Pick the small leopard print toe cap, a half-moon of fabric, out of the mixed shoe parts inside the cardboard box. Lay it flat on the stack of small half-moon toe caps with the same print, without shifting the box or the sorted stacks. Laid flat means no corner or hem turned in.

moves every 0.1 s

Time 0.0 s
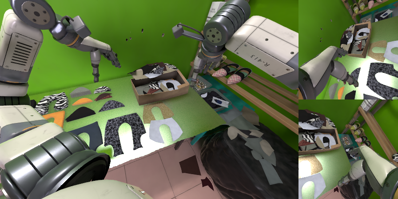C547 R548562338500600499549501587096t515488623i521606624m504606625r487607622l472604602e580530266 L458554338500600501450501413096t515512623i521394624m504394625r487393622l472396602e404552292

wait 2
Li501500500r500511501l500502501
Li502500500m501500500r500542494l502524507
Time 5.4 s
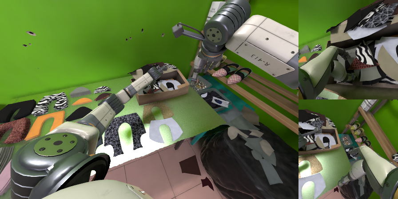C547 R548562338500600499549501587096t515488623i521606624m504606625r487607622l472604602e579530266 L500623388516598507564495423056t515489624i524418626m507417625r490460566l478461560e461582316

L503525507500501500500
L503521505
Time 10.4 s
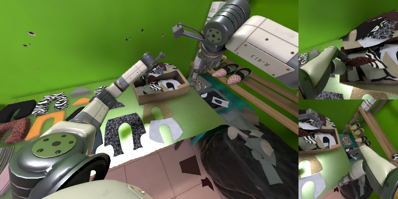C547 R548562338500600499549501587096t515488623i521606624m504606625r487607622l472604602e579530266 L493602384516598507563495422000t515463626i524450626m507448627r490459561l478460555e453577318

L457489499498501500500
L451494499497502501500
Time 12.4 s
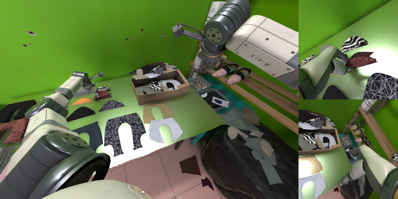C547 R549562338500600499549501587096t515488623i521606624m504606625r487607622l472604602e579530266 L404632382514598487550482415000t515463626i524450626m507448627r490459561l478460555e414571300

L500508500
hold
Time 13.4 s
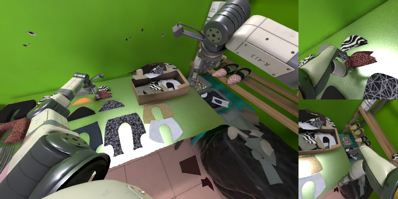C547 R548562338500600499549501587096t515488623i521606624m504606625r487607622l472604602e579530266 L404634382513598487550482416012t515466624i524438627m506440625r490459563l478460557e415572300

Li499500499m500498500r500500502l500500502
Lr500500502
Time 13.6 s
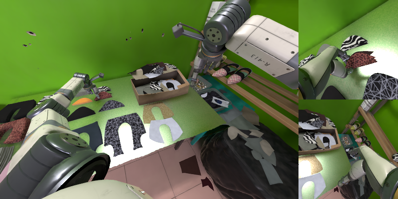C547 R548562338500600499549501587096t515488623i521606624m504606625r487607622l472604602e579530266 L404634382513598487550482416016t515468624i524437626m506438625r490459564l478460558e415572300

hold
Ll501501501
hold
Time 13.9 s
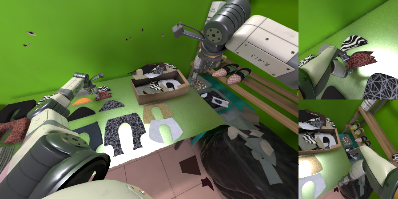C547 R548562338500600499549501587096t515488623i521606624m504606625r487607622l472604602e579530266 L404634382513598487550482416016t515469624i523438626m506438625r490459566l479461560e415572300

hold
L500499500t500512500i500488500m500488500
L500498500t500523500i500476500m500476500
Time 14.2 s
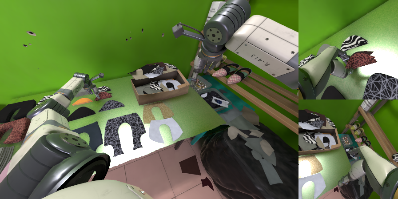C547 R548562338500600499549501587096t515488623i521606624m504606625r487607622l472604602e579530266 L404634382513598487550482416021t515471625i523435626m506435625r490459566l479461560e415572300

L499497500t500525500i500475500m500476500
L499496500
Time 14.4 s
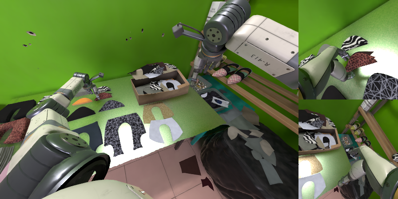C547 R548562338500600499549501587096t515488623i521606624m504606625r487607622l472604602e579530266 L404633382513598487550482416057t515489625i523416626m506417625r490459566l479461560e415572300

L500493500m500494500
L501489499t500502500
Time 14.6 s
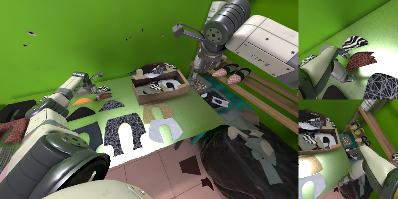C547 R548562338500600499549501587096t515488623i521606624m504606625r487607622l472604602e579530266 L404632382513598487550482416069t515495625i523411626m506411625r490459566l479461560e414571300

L502481497
L503473495
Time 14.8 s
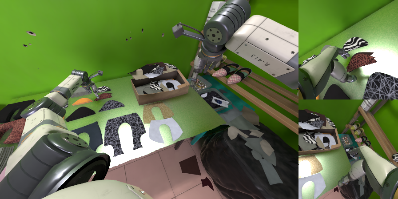C547 R548562338500600499549501587096t515488623i521606624m504606625r487607622l472604602e579530266 L404628381513598487550482416070t515496625i523410626m506411625r490459566l479461560e412569299

L504470491
L506471489
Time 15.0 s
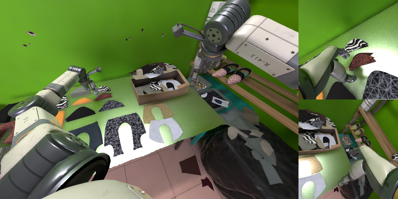C547 R549562338500600499549501587096t515488623i521606624m504606625r487607622l472604602e579530266 L405621379513598487551482416070t515496625i523410626m506411625r490459566l479461560e409564297

L508473489e488478490
L510476489e493496491
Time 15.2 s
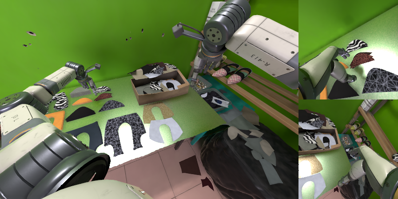C547 R549562338500600499549501587096t515488623i521606624m504606625r487607622l472604602e579530266 L406615377513598488550483415070t515496625i523410626m506411625r490459566l479461560e406559294

L508479488e496510490
L505483489e498513493
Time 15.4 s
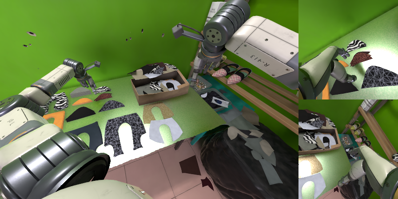C547 R548562338500600499549501587096t515488623i521606624m504606625r487607622l472604602e579531266 L408611375513598488550483415070t515496625i523410626m506411625r490459566l479461560e405561292

L504486492e499508495
L503492495e499502498
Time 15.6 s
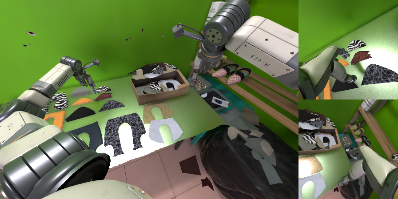C547 R549562338500600499549501587096t515488623i521606624m504606625r487607622l472604602e580530266 L409608373513598488551483416070t515496625i523410626m506411625r490459566l479461560e405563291

Le499499499
L500500500
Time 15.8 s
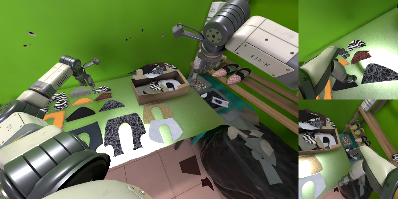C547 R548562338500600499549501587096t515488623i521606624m504606625r487607622l472604602e579531266 L409607372513598487551482416070t515496625i523410626m506411625r490459566l479461560e405563290

hold
hold
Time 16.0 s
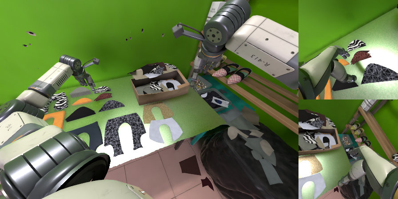C547 R549562338500600499549501587096t515488623i521606624m504606625r487607622l472604602e579530266 L409606372513598487551482416070t515496625i523410626m506411625r490459566l479461560e405563290

hold
hold
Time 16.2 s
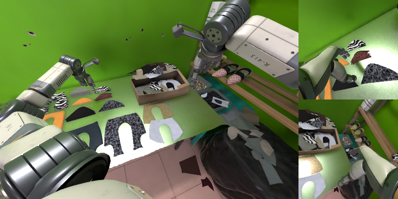C547 R548562338500600499549501587096t515488623i521606624m504606625r487607622l472604602e579530266 L409606372513598487551482416070t515496625i523410626m506411625r490459566l479461560e405563290

hold
hold
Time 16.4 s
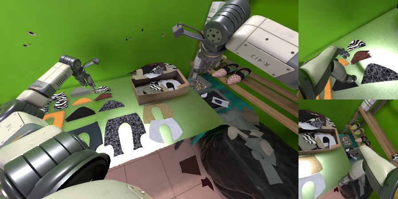C547 R548562338500600499549501587096t515488623i521606624m504606625r487607622l472604602e579530266 L409606372513598487550482416070t515496625i523410626m506411625r490459566l479461560e405563290

hold
hold
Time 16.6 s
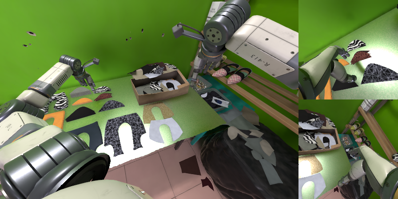C547 R548562338500600499549501587096t515488623i521606624m504606625r487607622l472604602e579530266 L409606372513598487550482416070t515496625i523410626m506411625r490459566l479461560e405563290

done
